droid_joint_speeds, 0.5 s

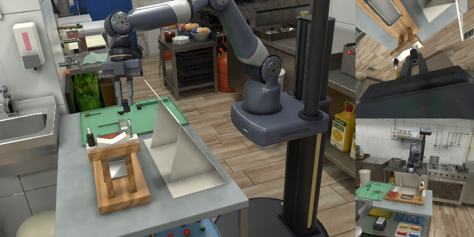R joints -13 42 50 17 79 122, 624 200 1182, 10 31 -94, -94 34 1, 18. Torso joints 585. Base. Camera 707 1128 1556, -22 -87 -43, -95 29 -8

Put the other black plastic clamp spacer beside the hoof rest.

[-0.10, 0.07, -0.07, 0.04, -0.02, -0.06, 0.88, 0.000, 0.000, 0.000, 0.000]
